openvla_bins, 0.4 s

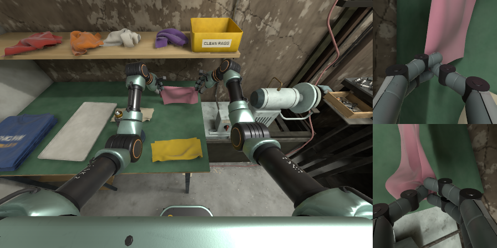R 68 -228 750, -53 7 84, 15 -97 18, 0, tips 0 -17 143, 12 -6 144, -12 -4 143. L -154 -215 748, 22 2 98, 7 100 -4, 0, tips 0 2 144, 12 2 146, -12 -8 144. Base. Head 0 52. Camera 1385, 0 -62 -79

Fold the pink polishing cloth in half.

126 120 135 129 128 128 0 128 128 128 128 128 128 128 128 128 127 119 135 128 128 128 0 128 128 128 128 128 128 128 128 128 116 126 128 128 128
